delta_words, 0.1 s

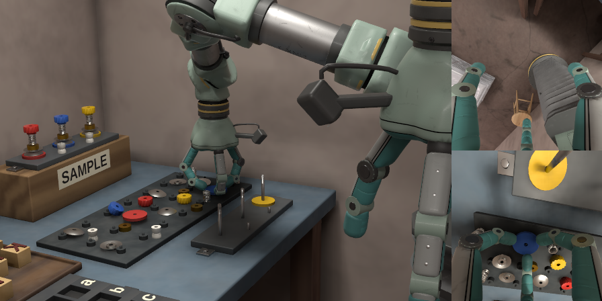R -30 449 1275, 0 100 0, -74 0 -67, 36, tips 0 -27 133, 22 13 132, -22 14 133. L 148 210 447, 0 100 0, -59 0 81, 142, tips 0 82 147, 71 -41 147, -71 -41 147. Base. Camera 468, -1 28 96, 100 2 0

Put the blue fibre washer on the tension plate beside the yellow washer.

R up 17 near 1 cw 1 close 15t500506497i492496496m508494495 L right 0 tipaway 0 B500500500
